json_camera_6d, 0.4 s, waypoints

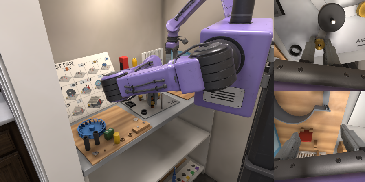R 223 -192 1171, 5 90 44, -55 39 -74, 94. L 82 59 974, 5 90 44, 97 -15 21, 23. Base. Camera 522, -5 -90 -44
{"right": {"position": [0.223, -0.192, 1.171], "rotation": [0.835, 0.207, -0.510, -0.548, 0.390, -0.740], "gripper": 0.094}, "left": {"position": [0.082, 0.059, 0.974], "rotation": [-0.253, -0.414, 0.874, 0.966, -0.152, 0.208], "gripper": 0.023}, "base": [0.000, 0.000, 0.000]}

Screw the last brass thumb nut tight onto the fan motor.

{"right": {"position": [0.224, -0.192, 1.170], "rotation": [0.835, 0.208, -0.509, -0.548, 0.390, -0.740], "gripper": 0.094}, "left": {"position": [0.082, 0.059, 0.973], "rotation": [0.614, -0.374, 0.695, 0.788, 0.236, -0.569], "gripper": 0.033}, "base": [0.000, 0.000, 0.000]}
